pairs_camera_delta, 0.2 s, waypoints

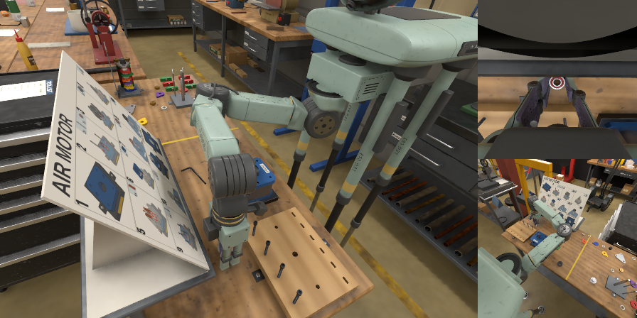R -30 215 559, -7 77 64, -45 -60 67, 28. Base. Camera 524, 7 -77 -64

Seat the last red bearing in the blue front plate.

position x=+1 y=-8 z=-7 grip=-27 | base forward=+0 left=+0 turn_left=+0.0
